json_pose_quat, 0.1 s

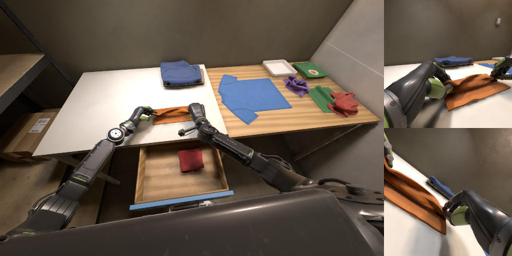R 581 -75 831, 64 6 -77, 76 8 64, 0, tips 18 47 122, 24 58 127, 4 55 125, -12 49 122, -27 51 109. L 580 129 839, 36 -71 -60, -85 1 -52, 0, tips 16 -44 123, 20 -57 125, 5 -54 124, -12 -50 122, -28 -53 110. Base. Head -8 55. Camera 94 -9 1373, 57 -8 -82, -14 -99 0
{"right": {"position": [0.581, -0.075, 0.831], "rotation": [0.229, 0.629, 0.698, 0.252], "gripper": 0.000, "thumb": [0.018, 0.047, 0.122], "index": [0.024, 0.058, 0.127], "middle": [0.004, 0.055, 0.125], "ring": [-0.012, 0.049, 0.122], "little": [-0.027, 0.051, 0.109]}, "left": {"position": [0.580, 0.129, 0.839], "rotation": [0.086, 0.551, -0.704, 0.439], "gripper": 0.000, "thumb": [0.016, -0.044, 0.123], "index": [0.020, -0.057, 0.125], "middle": [0.005, -0.054, 0.124], "ring": [-0.012, -0.050, 0.122], "little": [-0.028, -0.053, 0.110]}, "base": [0.000, 0.000, 0.000], "head": [-0.140, 0.959]}

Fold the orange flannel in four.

{"right": {"thumb": [0.019, 0.067, 0.112], "index": [0.020, 0.039, 0.118], "middle": [0.005, 0.047, 0.121]}, "left": {"position": [0.580, 0.130, 0.839], "thumb": [0.019, -0.068, 0.111], "index": [0.020, -0.040, 0.118], "middle": [0.005, -0.048, 0.122]}}
